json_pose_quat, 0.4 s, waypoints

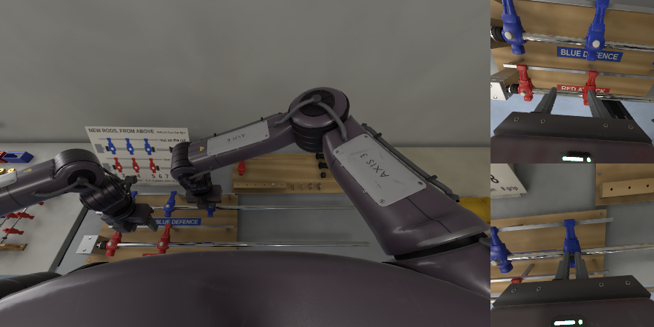R 346 134 109, 0 0 -100, 0 -100 0, 10. L 257 331 144, -14 0 -99, 0 -100 0, 60. Base. Head 0 56. Camera 125 3 713, 56 0 -83, 0 -100 0
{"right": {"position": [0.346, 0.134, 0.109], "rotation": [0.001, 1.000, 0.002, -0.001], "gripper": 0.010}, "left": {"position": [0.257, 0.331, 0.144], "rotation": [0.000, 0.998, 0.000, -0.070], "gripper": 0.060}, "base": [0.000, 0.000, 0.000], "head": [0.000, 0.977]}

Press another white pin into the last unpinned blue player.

{"right": {"position": [0.347, 0.134, 0.096], "rotation": [0.000, 1.000, 0.002, 0.000], "gripper": 0.000}, "left": {"position": [0.257, 0.331, 0.143]}, "head": [0.001, 0.975]}
